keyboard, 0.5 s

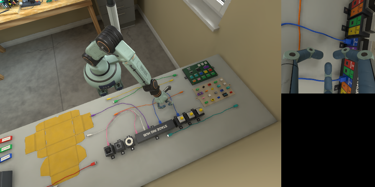R 156 944 368, 51 84 -18, 1 -22 -98, 25, tips 0 -21 132, 18 10 133, -18 11 132. Base. Camera 1019, -4 90 44, 100 4 0

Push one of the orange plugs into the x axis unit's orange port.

> d35 f2 w47 k1 q21 l1
